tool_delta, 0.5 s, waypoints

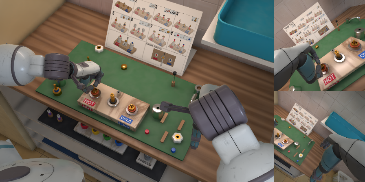R 168 678 403, 0 100 0, 39 0 92, 119, tips 21 -14 152, 30 130 154, 6 130 155. L -193 956 732, 1 100 0, -57 0 -82, 0, tips 24 -46 133, 28 -69 135, 9 -56 79. Base. Camera 1043, -1 80 60, 100 1 0

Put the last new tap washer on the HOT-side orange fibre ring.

R500500500 L502499512t501495498i501505498m500500500 B500500500
